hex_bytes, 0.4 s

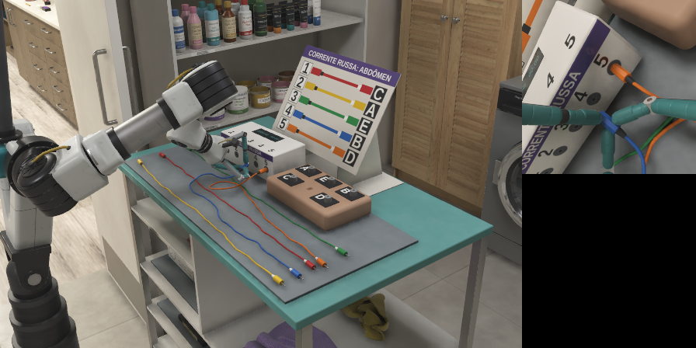R -69 794 1642, 57 66 50, -48 75 -44, 13, tips 0 -16 166, 10 5 167, -10 5 167. Base. Camera 832, -2 44 90, 100 4 0

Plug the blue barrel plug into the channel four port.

8087EA8AF81281A83DFFF800800800800800800800800800800800800
